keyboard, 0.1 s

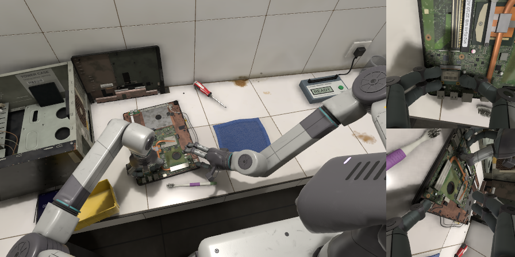R 10 828 410, -73 58 37, -51 -82 26, 69, tips 0 -42 145, 12 44 147, -12 44 147. L -164 876 375, -5 100 -1, 96 6 28, 25, tips 0 22 129, 12 -21 131, -12 -21 131. Camera 892, 1 84 54, 100 -1 0

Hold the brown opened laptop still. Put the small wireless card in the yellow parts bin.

R> z13 L> x1 index 0 1 -1 middle 0 1 -1
